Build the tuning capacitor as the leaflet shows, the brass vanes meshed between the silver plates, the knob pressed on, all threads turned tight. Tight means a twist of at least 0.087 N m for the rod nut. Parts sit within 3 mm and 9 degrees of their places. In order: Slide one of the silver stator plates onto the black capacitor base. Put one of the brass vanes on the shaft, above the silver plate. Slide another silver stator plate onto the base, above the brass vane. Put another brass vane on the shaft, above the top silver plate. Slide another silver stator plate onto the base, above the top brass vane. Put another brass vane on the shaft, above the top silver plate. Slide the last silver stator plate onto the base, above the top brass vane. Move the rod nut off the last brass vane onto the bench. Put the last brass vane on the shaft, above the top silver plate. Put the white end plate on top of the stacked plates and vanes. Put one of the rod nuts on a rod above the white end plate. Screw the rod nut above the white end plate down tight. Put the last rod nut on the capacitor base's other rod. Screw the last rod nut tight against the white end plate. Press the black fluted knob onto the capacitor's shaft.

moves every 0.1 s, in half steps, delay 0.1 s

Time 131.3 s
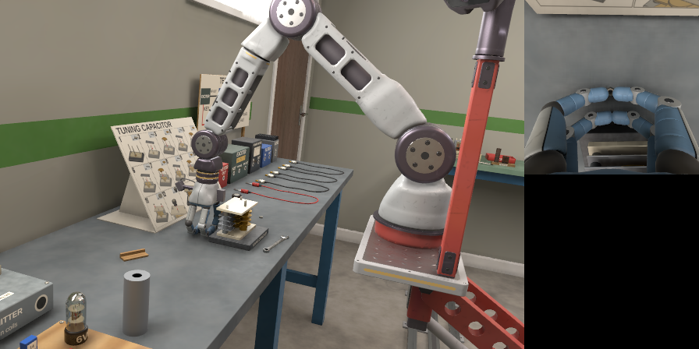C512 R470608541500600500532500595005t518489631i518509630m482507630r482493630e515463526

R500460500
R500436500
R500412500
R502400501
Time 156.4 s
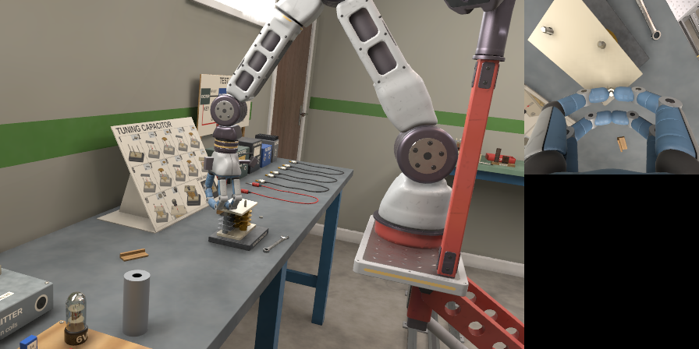C512 R481584527500600500548500412005t518490630i518511630m482506630r482494630e534444515

R498502506500536500500
R496502509500562500500
R498502513498584499500
R500502514497596501500
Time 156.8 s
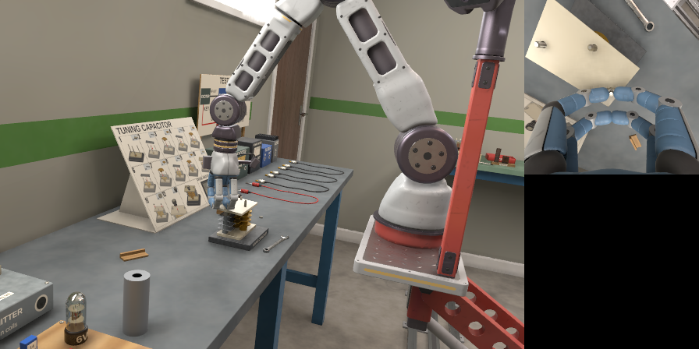C512 R480584528500600501525500403005t518490630i518510630m482506630r482494630e534444515

R502502516499602502500
R506502516500604500500
R510502514500606500500
R511502512500606500500
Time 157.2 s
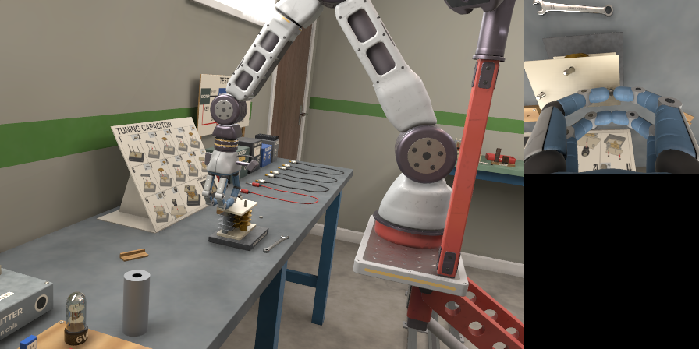C512 R481584532500600500454500411005t518490630i518511631m482506630r482494630e534444517

R513502509500604500500
R514502507500602500500
R514502504500592500500
R512502501500576500500
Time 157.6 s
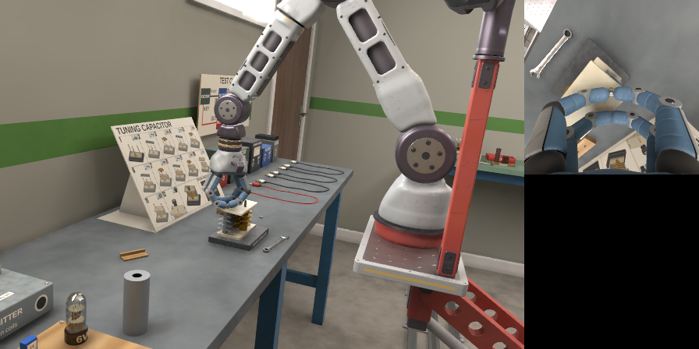C512 R483584534500600500406500467005t518490630i518511630m482506630r482494630e535443518

R507502500500546500500
Rt500502499m500497498r500503498
R498502499500496500500t500501500i500498500m500499500r500501500
R497502498500484500500t500499500i500501500m500501500r500499500
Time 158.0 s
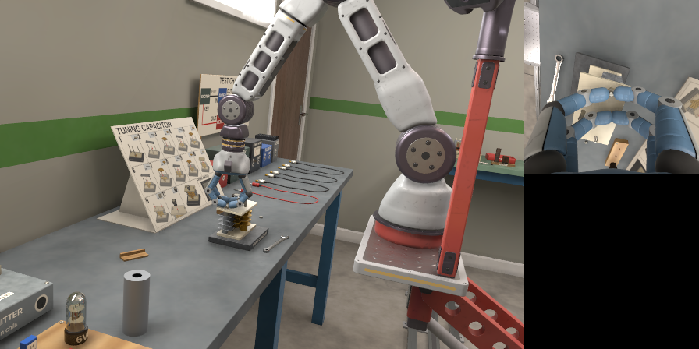C512 R485584534500600500400500503005t518490630i518511630m482506630r482494630e536443519

R494502498500460500500
R491502499500436500500t500499500i500502500m500501500r500499500
R488500497502414501500t500498500i500502500m500501500r500499500
R486500493502400501500t500496500i500504500m500503500r500497500
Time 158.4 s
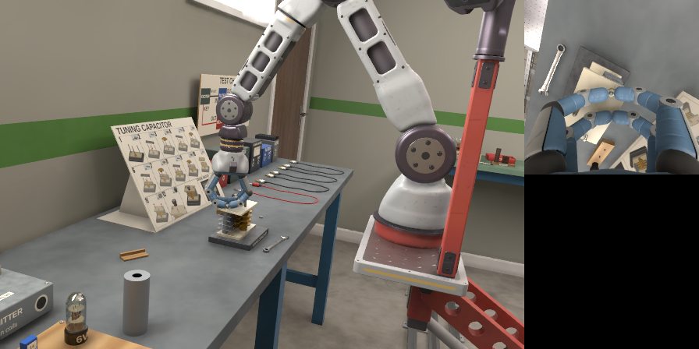C512 R484585534500600500403500477007t518489630i518512630m482507630r482492630e535443519

R485500490500396500500t500495500i500506500m500507500r500493500
R486500488500394500500t500497500i500503500m500507500
R490500486502394501500i500501500
R494500484502394501500t500504500i500498500m500498500r500502500
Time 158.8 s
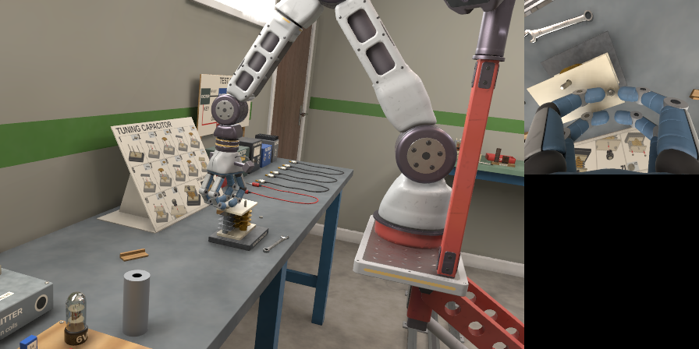C512 R481585532500600500444500417016t518484630i518516631m482512630r482487630e534444518

R498500484501394498500t500507500i500495500m500496500r500504500
R501500484501396498500
R503500485500408500500t500504500i500495500m500496500r500504500
R503500488500426500500t500498500i500495500m500496500r500504500
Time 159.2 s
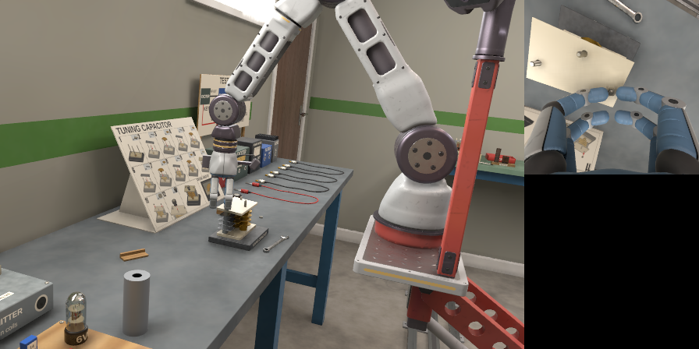C512 R480585529501600500517500401008t518489631i518513631m482511630r482489630e534444516

R503502492500460500500i500495500m500496501r500504501
R501502498500490500500i500501500m500496501r500504501
R499500502499506502500t500502499i500498499m500499499r500501499
R498500503499514502500t500504498i500495497m500496496r500504496
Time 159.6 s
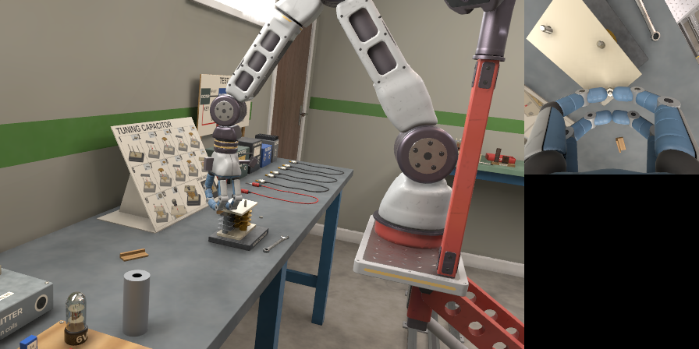C512 R481585527501600500549500413006t518487630i518510631m482507631r482493631e534444515

R498500506500536500500
R496502509500562500500t500504499m500496498r500504498
R497502515500584500500i500494497
R499502516500598500500i500493497m500495498r500505498
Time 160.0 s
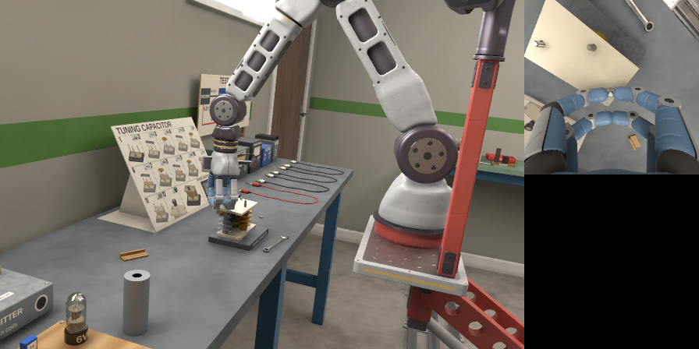C512 R481584528500600500525500403005t518489630i518510630m482506629r482494629e534444515

R503502517500604500500t500504498i500491496
R506502516500604500500i500490495m500494496r500506496
R510502514499606502500t500505497m500493496r500507496
R511502512499606502500t501506497i500489494
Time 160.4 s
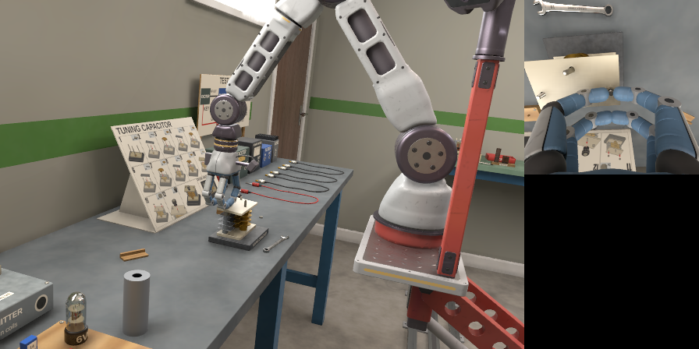C512 R481584532500600500454500411005t518489630i518510631m482506629r482494629e534444517

R515502510498604499500i500488493m500492495r500508495
R514502507498602499500t500507496m500491495r500509495
R515502503500592500500
R513502502500576500500t500508496i500486492m500490494r500510494
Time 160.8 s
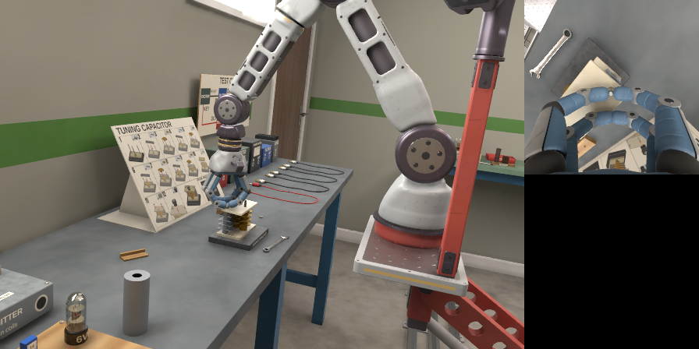C512 R483584534500600500406500467005t519489630i518510631m482506629r482494629e535444519

R507502500500544500500
Rt500506497i500489494m500492495r500508495
R501502498500496500500t500502499i500496498m500497499r500503499
R498502499500484500500t499500500i500501500m500501500r500499500
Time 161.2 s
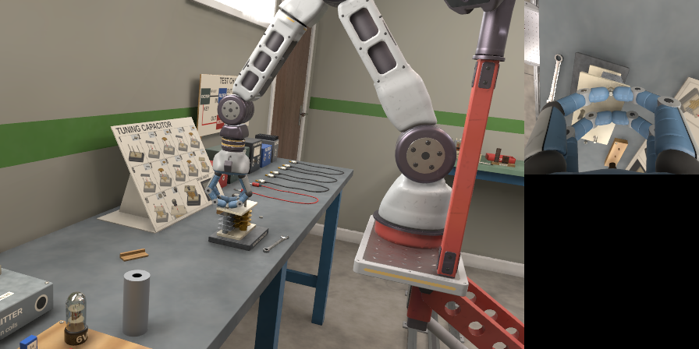C512 R485584534500600500400500503005t519489630i518510631m482506629r482494629e536443519

R494502498500462500500t500499500
R489502498502436501500t500498500i500501500m500501500r500499500
R488502497502414501500t500498500i500502500m500501500r500499500
R486502493501400498500t500496500i500504500m500503500r500497500
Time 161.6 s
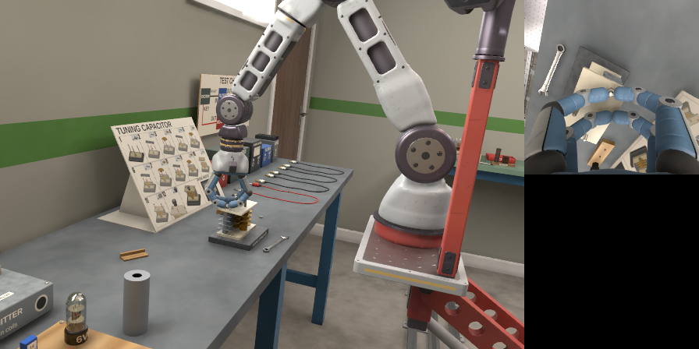C512 R484585534500600500403500477006t518488630i518511631m482507630r482493630e535443519

R487500491501394498500t500495500i500506500m500507500r500493500
R489500488502394501500t500497500m500507500
R491500484502394501500t500499500i500502500
R494500484500394500500t500504500i500498500m500498501r500502501
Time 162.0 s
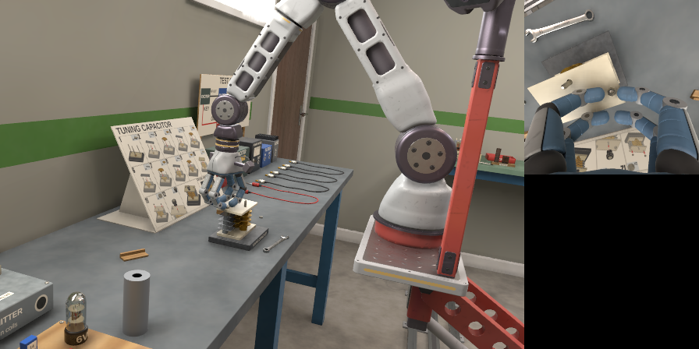C512 R481585532500600500444500417016t518484630i518516631m482512630r482487630e534444518

R497500483500396500500t500507500i500495500m500496501r500504501
R501500484500398500500i500495500
R503500485500406500500t500505500i500495500m500495500r500505500
R505500489500424500500t500499500i500495500m500495500r500505500
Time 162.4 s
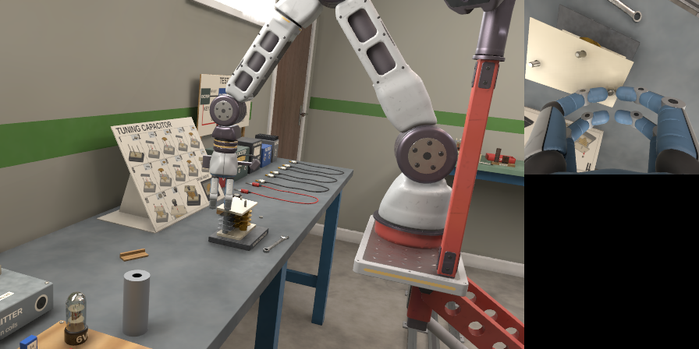C512 R480585529500600500516500401009t518488631i518513631m482511631r482489631e534444516

R502502494500458500500i500495500m500495500r500505500
R501502498500490500500t500501499i500498499m500498499r500502499
R499502502500508500500t500504498i500496497m500496497r500504497
R498500503500516500500
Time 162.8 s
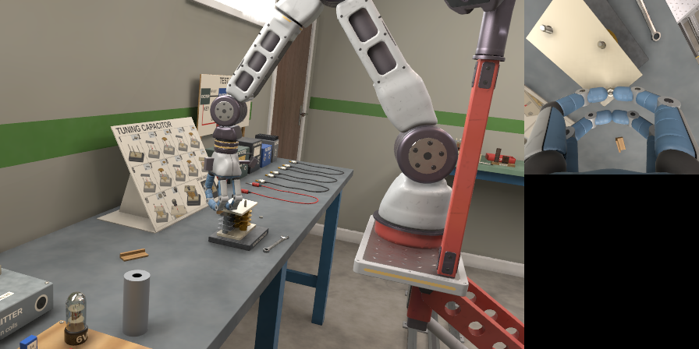C512 R481585527500600500549500413006t518488631i518510631m482507631r482493631e534444515

R497500505500536500500t500505498i500495497m500496497r500504497
R496500509500560500500
R498502513500584500500m500496498r500504498
R499502516500598500500i500493497m500495498r500505498
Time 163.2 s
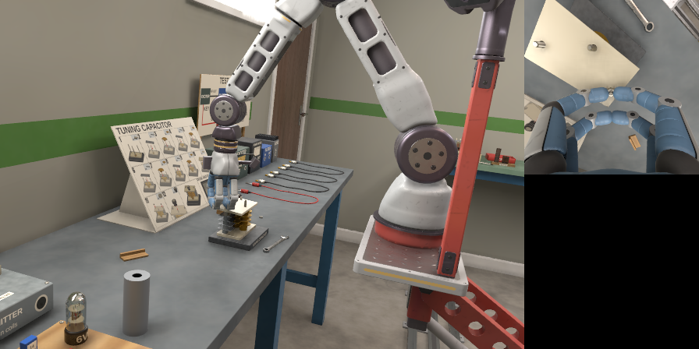C512 R481585528500600500525500403005t518489630i518510631m482506630r482494630e534444516

R502502516500604500500t500505498i500492496m500494497r500506497
R504502515500604500500
R507502514499604502500t500506497i500491495m500493496r500507496
R511502512499606502500
